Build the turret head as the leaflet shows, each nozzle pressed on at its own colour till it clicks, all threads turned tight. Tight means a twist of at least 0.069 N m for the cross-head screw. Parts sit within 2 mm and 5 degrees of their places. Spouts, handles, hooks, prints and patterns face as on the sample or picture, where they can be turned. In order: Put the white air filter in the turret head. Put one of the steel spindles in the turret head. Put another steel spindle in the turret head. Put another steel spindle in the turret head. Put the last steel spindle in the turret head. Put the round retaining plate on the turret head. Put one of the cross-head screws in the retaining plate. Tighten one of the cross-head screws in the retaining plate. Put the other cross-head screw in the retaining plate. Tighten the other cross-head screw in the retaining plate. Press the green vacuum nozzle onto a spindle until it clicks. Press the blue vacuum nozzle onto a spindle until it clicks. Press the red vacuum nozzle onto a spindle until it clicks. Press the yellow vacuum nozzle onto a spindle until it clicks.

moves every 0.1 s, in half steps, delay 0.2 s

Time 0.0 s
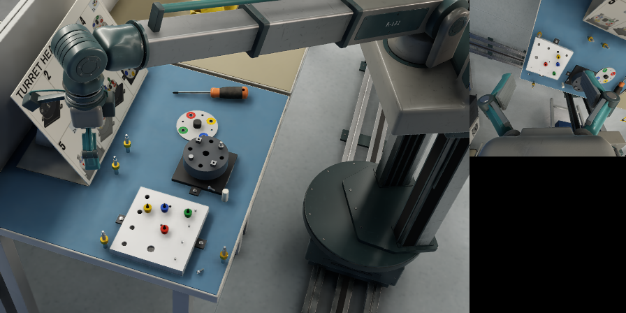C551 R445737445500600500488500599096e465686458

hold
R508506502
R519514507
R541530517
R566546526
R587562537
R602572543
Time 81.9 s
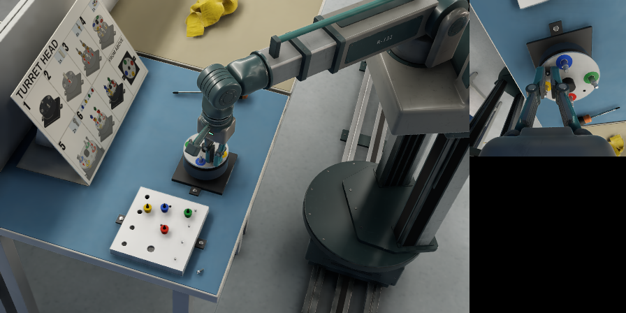C551 R503793486500600500424500565007e524736499

R500498500500658500500
R499498502500656500500
R499498502500656500500
R499498502500656500500
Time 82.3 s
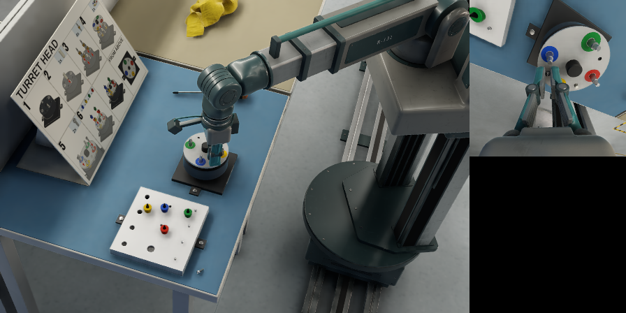C551 R503793486500600500498500600007e524736499

R499498502500656500500
R499498502500656500500
R499498502500656500500
R499498502500656500500
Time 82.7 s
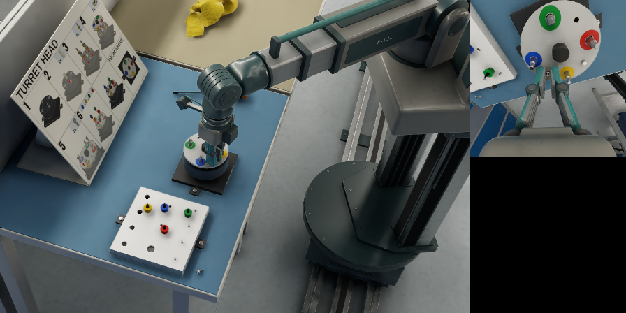C551 R503793486500600500573500569007e524736499

R499498502500656500500
R499498502500656500500
R499498502500656500500
R499498502500650500500
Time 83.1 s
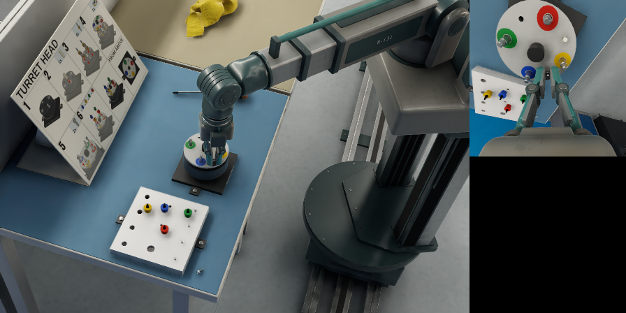C551 R502793486500600500600500492007e524736499

R499498502500614500500
R499498502500570500507
hold
hold
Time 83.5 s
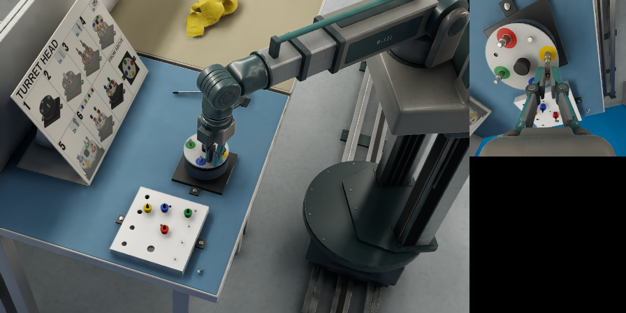C551 R502793486500600500574500432007e524736499

hold
R501500498500494500500
R501500498500454500500
R500500500500408500500
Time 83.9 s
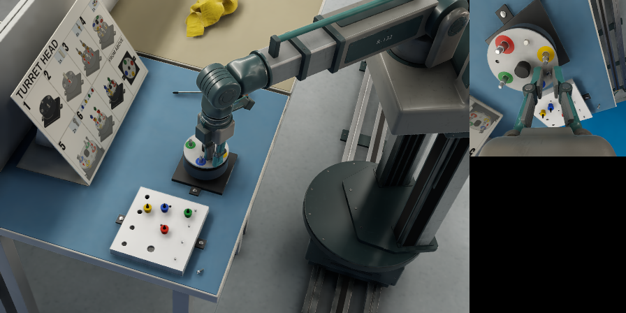C551 R502792486500600500570500429015e523736499

R500500500500372500500
R500500500500354500500
R500500500500348500500
R500500500500346500500
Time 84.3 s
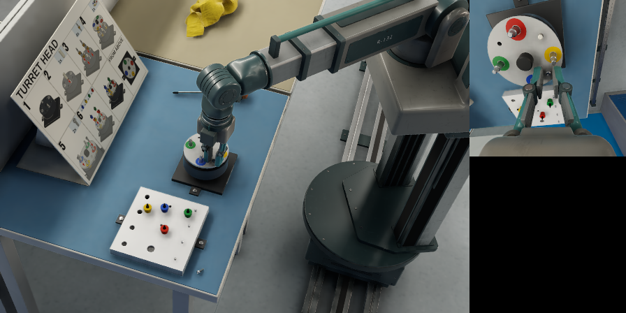C551 R502792486500600500597500477015e524736499

R500500500500344500500
R500500500500344500500
R500500500500344500500
R500500500500344500500
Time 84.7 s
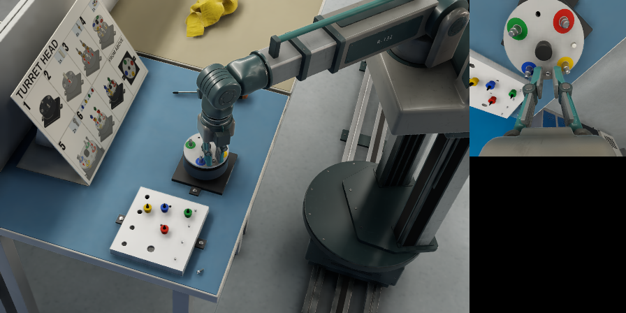C551 R502792486500600500583500556015e524736499

R500500500500344500500
R500500500500344500500
R500500500500344500500
R500500500500344500500
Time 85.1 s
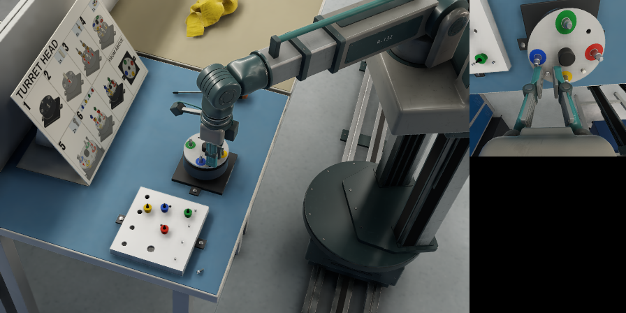C551 R502792486500600500514500599015e524736499

R500500500500344500500
R500500500500344500500
R500500500500344500500
R500500500500344500500
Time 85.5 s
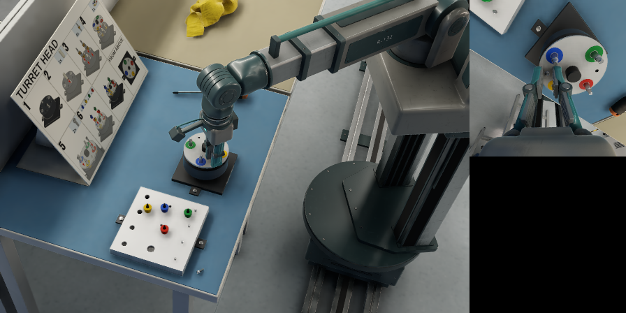C551 R502792486500600500436500577015e524736499

R500500500500344500500
R500500500500344500500
R500500500500344500500
R500500500500344500500
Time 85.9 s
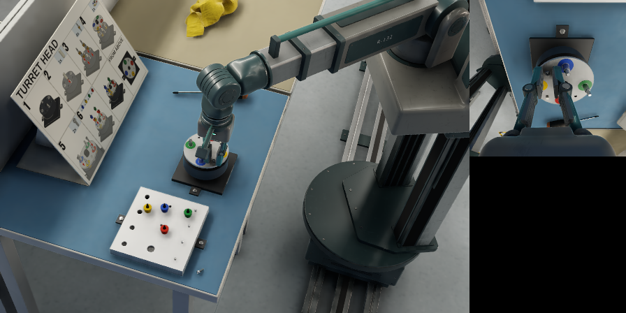C551 R502792486500600500400500505015e523736499

R500500500500344500500
R500500500500344500500
R500500500500344500500
R500500500500344500500
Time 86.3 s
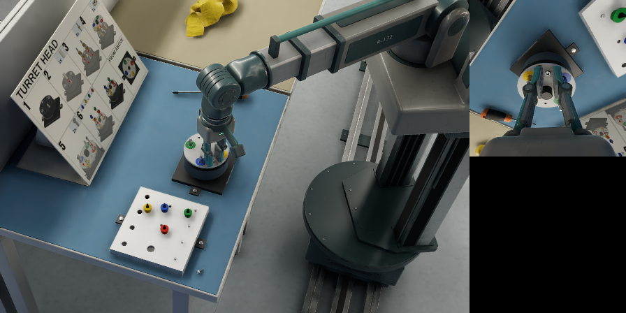C551 R502792486500600500430500429015e523736499

R500500500500344500500
R500500500500350500500
R500500500500388500500
R500502500500430500500
